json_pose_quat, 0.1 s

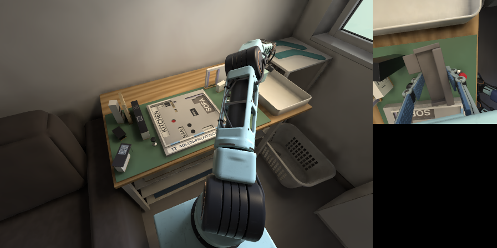R 524 -468 105, 1 0 -100, -98 -19 -1, 59. Base. Camera -9 107 730, 58 -22 -78, -36 -93 0
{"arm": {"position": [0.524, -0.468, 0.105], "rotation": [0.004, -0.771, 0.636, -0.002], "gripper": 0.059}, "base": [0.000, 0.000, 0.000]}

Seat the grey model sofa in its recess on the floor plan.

{"arm": {"position": [0.517, -0.420, 0.122], "rotation": [0.001, -0.844, 0.537, 0.000], "gripper": 0.049}}
